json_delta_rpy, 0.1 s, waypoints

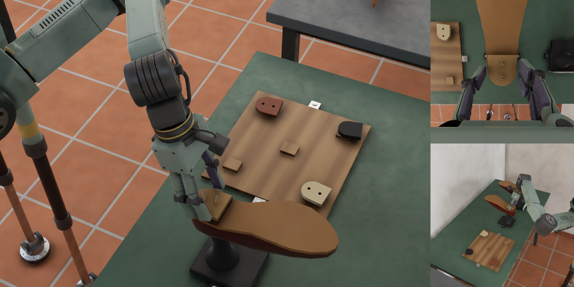R 655 144 190, 30 7 -95, 24 -97 0, 60. Camera 1147 -345 1091, -46 48 -74, 75 66 -4

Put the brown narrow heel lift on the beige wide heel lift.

{"arm": {"position": {"x": 0.0, "y": 0.1, "z": 17.0}, "rotation": {"roll": -0.1, "pitch": 0.1, "yaw": 0.0}, "grip": 0.55}}
